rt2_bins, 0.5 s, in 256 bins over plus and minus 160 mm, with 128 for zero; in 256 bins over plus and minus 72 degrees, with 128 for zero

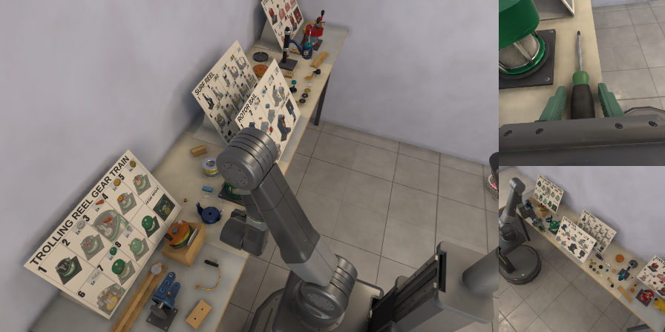R 354 -204 817, 0 -74 -67, -100 0 0, 48. Base. Camera 144 358 1822, 24 -59 -77, -92 -39 0

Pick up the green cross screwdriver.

0 128 128 130 128 127 128 204 128 128 128
